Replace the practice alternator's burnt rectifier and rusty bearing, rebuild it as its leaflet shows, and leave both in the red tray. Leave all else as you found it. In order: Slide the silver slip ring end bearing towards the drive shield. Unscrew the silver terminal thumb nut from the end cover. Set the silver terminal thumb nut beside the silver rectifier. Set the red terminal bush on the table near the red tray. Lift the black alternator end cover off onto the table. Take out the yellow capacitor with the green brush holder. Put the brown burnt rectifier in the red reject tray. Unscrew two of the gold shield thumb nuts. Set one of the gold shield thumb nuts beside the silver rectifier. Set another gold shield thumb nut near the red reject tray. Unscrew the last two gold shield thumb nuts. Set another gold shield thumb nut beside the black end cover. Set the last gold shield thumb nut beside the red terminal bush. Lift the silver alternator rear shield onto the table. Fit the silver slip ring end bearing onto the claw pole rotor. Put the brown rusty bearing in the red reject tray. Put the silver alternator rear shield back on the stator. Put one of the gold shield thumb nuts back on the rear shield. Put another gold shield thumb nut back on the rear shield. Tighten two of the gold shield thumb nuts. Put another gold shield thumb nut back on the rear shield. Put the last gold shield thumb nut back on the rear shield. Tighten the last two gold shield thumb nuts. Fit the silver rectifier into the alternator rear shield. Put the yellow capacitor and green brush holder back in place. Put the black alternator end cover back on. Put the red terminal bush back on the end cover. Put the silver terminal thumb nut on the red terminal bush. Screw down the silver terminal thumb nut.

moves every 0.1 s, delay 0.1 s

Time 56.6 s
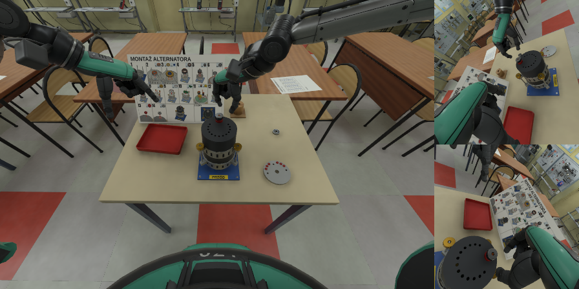C551 R505576344501600500426500567019t515523624i515570625m506543574r490540566l478540559e590499285 L445564333500600500417500444072t515512623i515394624m506456574r490460566l479460560e384560262 E500548

hold
hold
hold
hold
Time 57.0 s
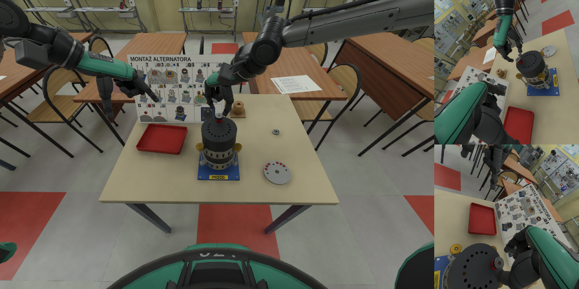C551 R501576342500600500424500565020t515522624i515571625m506543574r490540566l478540559e589502286 L445565333500600500417500444072t515512623i515394624m506456574r490460566l479460560e384560262 E500548

hold
hold
hold
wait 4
R501508501
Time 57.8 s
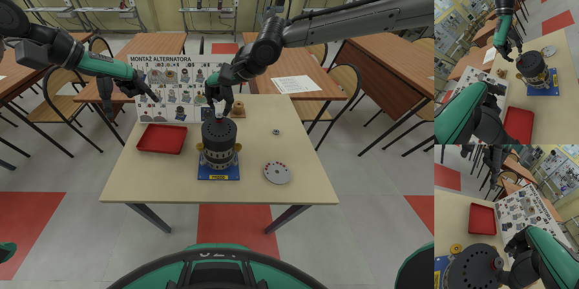C551 R501576342500600500424500565020t515522624i515571625m506543574r490540566l478540559e589502286 L445565333500600500417500444072t515512623i515394624m506456574r490460566l479460560e384560262 E500548

R502515502e500508504
R501517501e500510505
R501514501e500508504
R500508500e501505502
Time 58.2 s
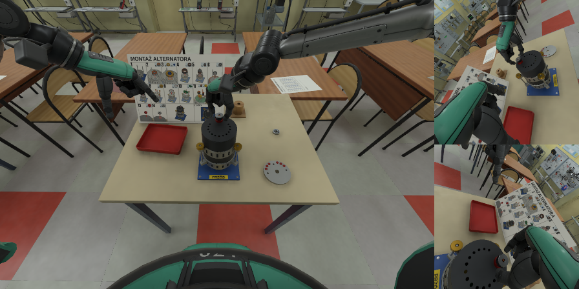C551 R501582342500600500424500565020t515522624i515571625m506543574r490540566l478540559e589505287 L445564333500600500417500444072t515512623i515394624m506456574r490460566l479460560e384560262 E500548

hold
hold
hold
hold
hold
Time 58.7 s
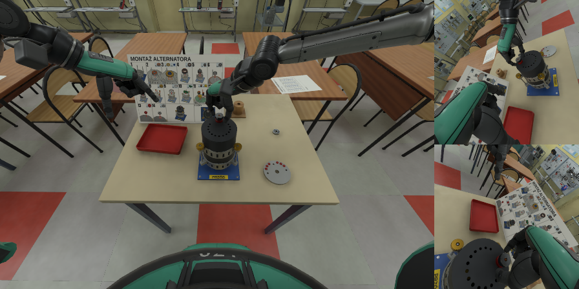C551 R501584342500600500424500565020t515522624i515571625m506543574r490540566l478540559e590506288 L445564333500600500417500444072t515512623i515394624m506456574r490460566l479460560e384560262 E500548

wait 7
R508497503
R514496506
R515497500499501500500
R511499492
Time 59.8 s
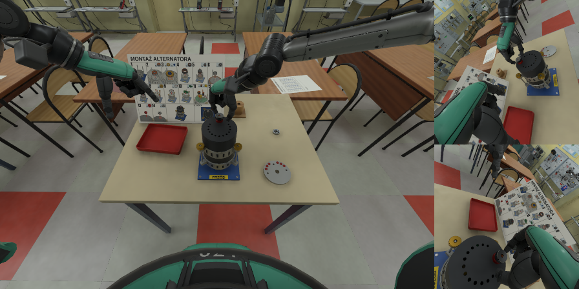C551 R504583344500600500424500565020t515522624i515571625m506543574r490540566l478540559e592507287 L445564333500600500417500444072t515512623i515394624m506456574r490460566l479460560e384560262 E500548

R502499491
R494500493
R491500493i501496499
R491500491i502495499
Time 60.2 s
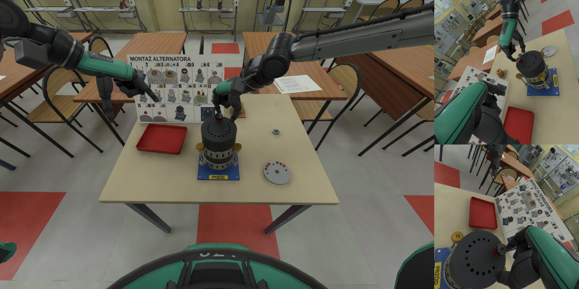C551 R506582341500600500425500566023t515522624i514575626m506543574r490540566l478540559e593506285 L445564333500600500417500444072t515512623i515394624m506456574r490460566l479460560e384560262 E500548

R493500490i502493499
R496500489i502491499
R499500489i502489499
R503500489i502488499
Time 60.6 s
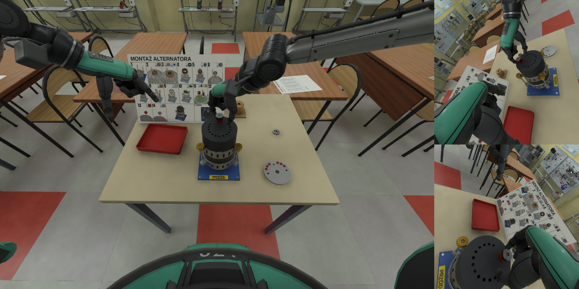C551 R503582339500600500425500566024t515522624i514577626m506543574r490540566l478540559e592504285 L445565333500600500417500444072t515512623i515394624m506456574r490460566l479460560e384560262 E500548

R507500491i501488499
R508500493i501489499
R497500493i500492499
R484500496i499498499
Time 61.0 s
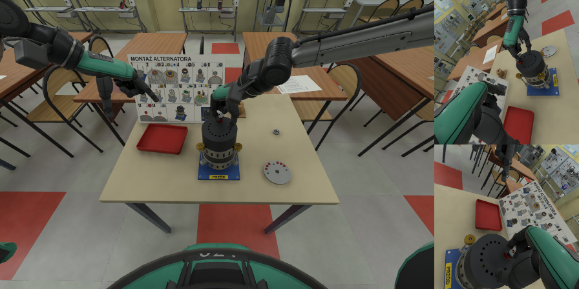C551 R505582335500600500424500565018t515522624i517567625m506543574r490540566l478540559e595504284 L445564333500600500417500444072t515512623i515394624m506456574r490460566l479460560e384560262 E500548

R486500517i499505500
R498500536i499507501e492516513
R514500524i499506501
R523500501
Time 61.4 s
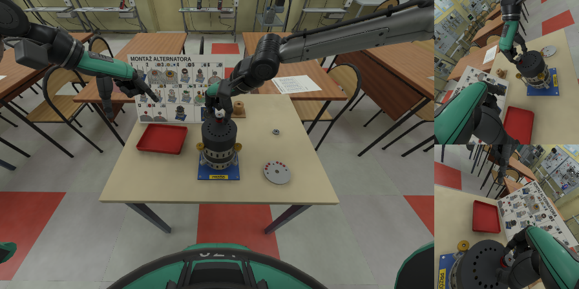C551 R501582341500600499424501565019t515522624i516568625m506543574r490540566l478540559e590506288 L445564333500600500417500444072t515512623i515394624m506456574r490460566l479460560e385560262 E500548

R514498492501500500500
R499499493i500499500
R492500493i501495499
R491500492i502493499
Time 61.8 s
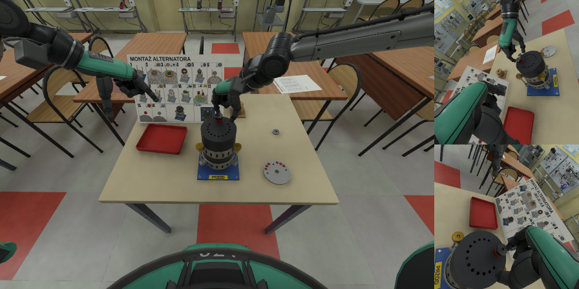C551 R506582341500600500425500566023t515522624i514577626m506543574r490540566l478540559e593507286 L445564333500600500417500444072t515512623i515394624m506456574r490460566l479460560e384560262 E500548

R493500490i502492499
R496500489i502491499
R500500489i501490499
R503500489i501489499
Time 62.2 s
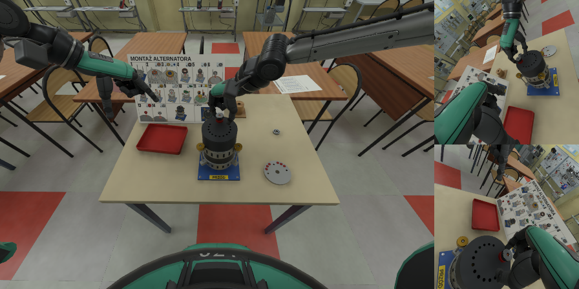C551 R503582338500600500424500565023t515522624i515577626m506543574r490540566l478540559e593505286 L445565333500600500417500444072t515512623i515394624m506456574r490460566l479460560e384560262 E500548

R507500491i501488499
R508500493i501488498
R497500493i500491498
R485500496i499497499
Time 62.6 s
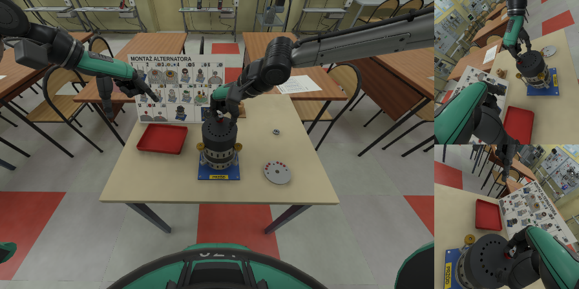C551 R505582335500600500424500565019t515522624i516567625m506543574r490540566l478540559e595505284 L445564333500600500417500444072t515512623i515394624m506456574r490460566l479460560e384560262 E500548

R487500517i499504501
R498500536i499507501e491513512
R513500524i499506501e506512502
R522500501i500504501
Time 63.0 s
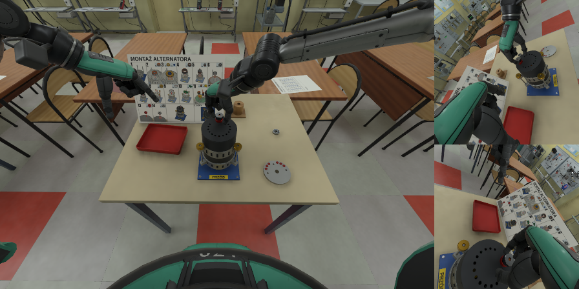C551 R501582341501600500424501565019t515522624i516568625m506543574r490540566l478540559e590506288 L445564333500600500417500444072t515512623i515394624m506456574r490460566l479460560e385560262 E500548

R514498492
R500499492i500499500
R493500494
R491500493i501492499
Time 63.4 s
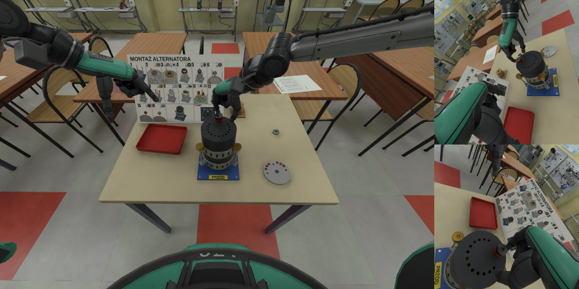C551 R506582341500600500425500566023t515522624i514577626m506543574r490540566l478540559e593507286 L445564333500600500417500444072t515512623i515394624m506456574r490460566l479460560e384560262 E500548

R493500490i502491499
R496500488i502491499
R499500488i502489498
R502500488i502488498
